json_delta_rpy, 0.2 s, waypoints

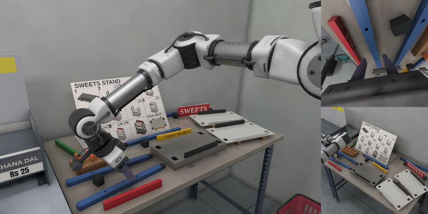R 648 229 51, 5 -50 -87, 99 11 0, 46. Base. Camera 101 484 457, 78 -55 -31, -57 -82 1

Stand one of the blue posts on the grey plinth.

{"arm": {"position": {"x": 1.8, "y": -2.4, "z": -17.0}, "rotation": {"roll": 0.3, "pitch": -0.4, "yaw": 0.0}}}
